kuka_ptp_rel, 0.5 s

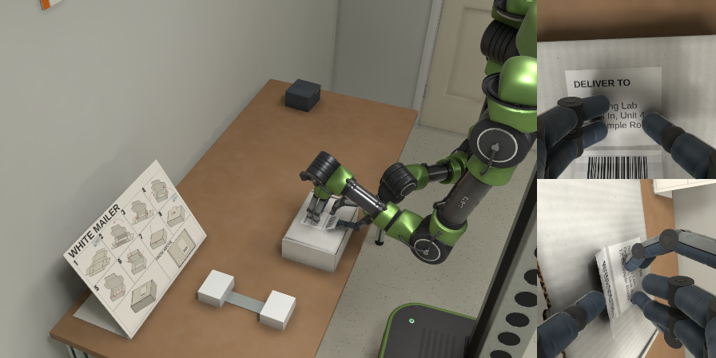R joints -53 -6 112 -13 -90 53, 441 67 897, 86 4 -50, 50 -9 86, 28, tips 0 -25 146, 12 20 146, -12 20 146. L joints -15 7 103 36 -97 100, 508 54 877, 15 3 -99, -18 -98 -6, 25, tips 0 21 145, 12 -21 146, -12 -22 147. Torso joints 646. Base. Camera 213 1308 2063, 26 -73 -63, -94 -34 0

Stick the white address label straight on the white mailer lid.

R: PTP_REL {A1 -0.77, A2 -0.30, A3 0.61, A4 -0.20, A5 -0.47, A6 0.66}
R: GRIP(25.1)
L: PTP_REL {A1 0.00, A2 0.05, A3 -0.07, A4 0.00, A5 0.00, A6 0.00}
L: GRIP(37.3)
L: SET_thumb({thumb_x 0.0, thumb_y 3.3, thumb_z 0.5})
L: SET_middle({middle_x 0.0, middle_y 1.0, middle_z -1.1})
